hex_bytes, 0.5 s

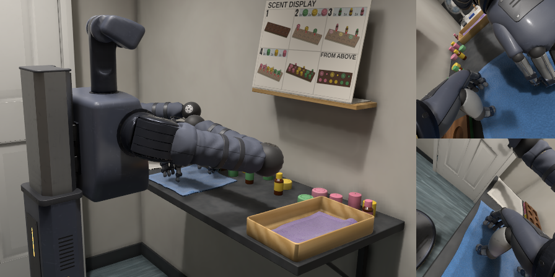R -119 509 1528, -1 100 1, -63 -1 78, 51, tips 15 14 124, 21 80 125, 4 80 125, -13 80 122, -28 82 110. L -4 509 1623, 0 100 -1, -63 1 77, 51, tips 15 -14 124, 21 -80 125, 4 -80 125, -13 -80 122, -28 -82 110. Base. Camera 1342, 0 24 97, 100 -1 0

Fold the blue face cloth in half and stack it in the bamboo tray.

80381288F8008008007668008008008008008008008008008008008008008008007EF81288E80080080074F800800800800800800800800800800800800800800800800800800
